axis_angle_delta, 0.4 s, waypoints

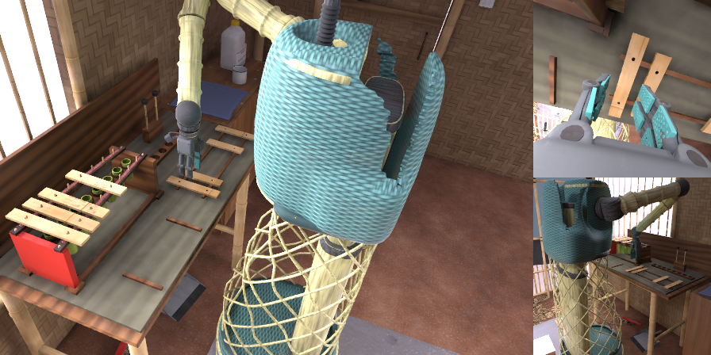R 454 -65 125, 0 0 -100, -5 -100 0, 50. Base. Camera -58 1007 1084, 16 -75 -64, -95 -28 10

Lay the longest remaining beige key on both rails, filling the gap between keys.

position: -0.5 -1.0 -4.4; rotation: -1.00 -0.05 -0.01 0.5
base: 0.0 0.0 0.0
